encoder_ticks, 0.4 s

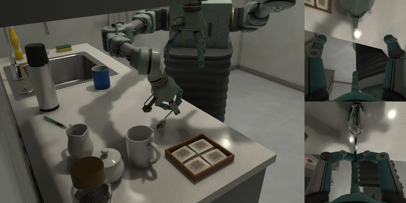R joints 89 17 -91 63 -99 115 -19, 520 -51 56, -42 27 -87, -84 -49 25, 1, tips 0 -10 132, 8 5 133, -5 2 131. L joints 113 11 -87 90 -109 120 -50, 453 -10 228, 0 0 -100, 0 -100 0, 142, tips 0 82 147, 71 -41 147, -71 -41 147. Torso joints 364. Camera 1312 51 505, -86 -20 -47, -21 98 -3
3061,2239,1014,2762,919,3359,1837,1,0,-10,132,8,5,133,-5,2,131,3331,2173,1061,3070,811,3416,1479,142,0,82,147,71,-41,147,-71,-41,147,364

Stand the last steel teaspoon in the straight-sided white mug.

3039,2319,1162,2822,894,3223,2106,0,0,-7,130,4,2,129,-3,1,129,3333,2173,1057,3071,816,3410,1481,142,0,82,147,71,-41,147,-71,-41,147,364
